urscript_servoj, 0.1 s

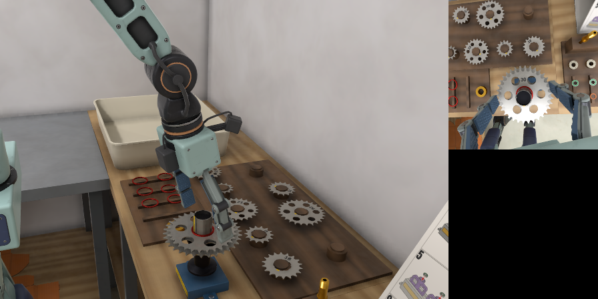R joints 68 22 48 133 -24 22 -13, 405 -130 145, 23 4 -97, 19 -98 0, 117. Torso joints 435. Base. Camera 171 -753 574, 36 84 -41, 93 -38 3
servoj([1.1832, 0.3884, 0.8409, 2.3173, -0.4174, 0.3885, -0.2244])
rq_move(39)
set_torso([0.435])
set_base([0.000, 0.000, 0.0000])

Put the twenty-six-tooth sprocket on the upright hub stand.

servoj([1.2114, 0.3737, 0.8700, 2.3171, -0.3946, 0.4042, -0.2434])
